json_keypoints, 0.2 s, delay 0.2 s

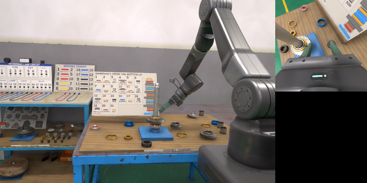R 609 156 136, 26 67 -70, 93 -37 -1, 61. Base. Camera -460 409 403, 98 -10 -16, -10 -99 3
{"arm": {"points": [577.6, 76.4, 220.0, 571.1, 171.2, 136.3, 646.1, 141.7, 135.9]}, "base": [0.0, 0.0, 0.000]}

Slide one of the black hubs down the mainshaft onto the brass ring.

{"arm": {"points": [632.3, 77.0, 166.9, 626.8, 171.8, 83.1, 701.7, 141.9, 83.2]}}
